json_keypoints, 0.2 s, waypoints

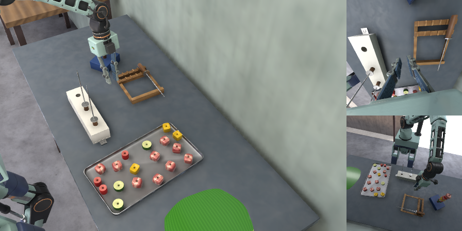R 563 205 109, 1 -15 -99, 98 18 -2, 21. Base. Camera 212 -843 1042, 36 58 -73, 86 -52 1
{"arm": {"points": [562.1, 223.0, 227.3, 543.3, 201.5, 109.0, 583.6, 208.9, 108.3]}, "base": [0.0, 0.0, 0.000]}

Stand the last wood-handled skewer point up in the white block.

{"arm": {"points": [598.2, 203.6, 223.3, 576.3, 202.8, 103.5, 616.8, 208.7, 103.1]}, "base": [-0.1, -0.1, 0.000]}
